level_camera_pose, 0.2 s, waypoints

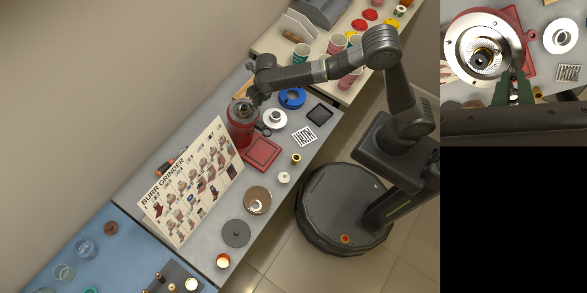R 189 1159 824, -1 100 0, 79 0 61, 10. Base. Camera 1450, 3 88 47, 100 -3 0
R547790456499600500579500561010 B500500500

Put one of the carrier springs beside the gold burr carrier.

R547790456500600500579500561008
